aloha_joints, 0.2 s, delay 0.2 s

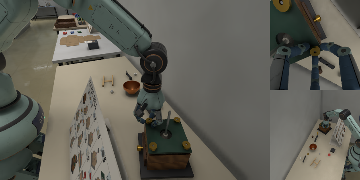R joints 29 42 81 5 51 -133, 500 -284 903, 0 0 -100, -19 98 0, 31, tips 0 -23 146, 20 12 147, -20 12 147. Torso joints 277. Base. Camera 314 -606 1303, 30 76 -57, 93 -37 -1
[0.503, 0.726, 1.406, 0.083, 0.895, -2.315, 0.22, 0.000, -0.023, 0.146, 0.020, 0.012, 0.147, -0.020, 0.012, 0.147, 0.277, 0.000, 0.000, 0.000]

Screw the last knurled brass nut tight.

[0.501, 0.726, 1.405, 0.081, 0.895, -2.915, 0.05, 0.000, -0.015, 0.147, 0.012, 0.007, 0.147, -0.013, 0.007, 0.147, 0.277, 0.000, 0.000, 0.000]
